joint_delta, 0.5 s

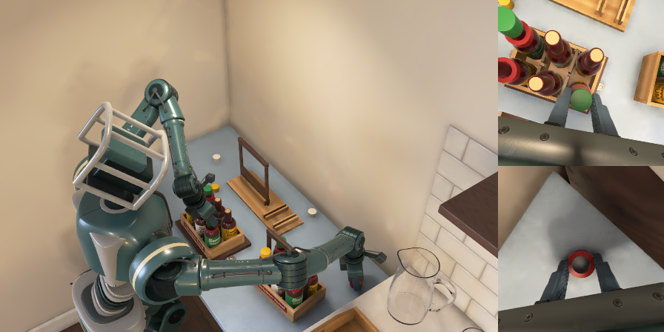R joints 93 34 -122 55 -79 61 -123, 617 -355 18, 14 -11 -98, -60 -80 0, 38. L joints 128 10 -112 133 91 -67 127, 307 26 159, 36 4 -93, 13 -99 1, 30. Torso joints 355. Base. Camera -226 -1058 1440, 40 63 -66, 84 -55 -2

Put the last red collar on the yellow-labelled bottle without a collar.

R587506497657469547638496 L501501502501502499500513 B500500500
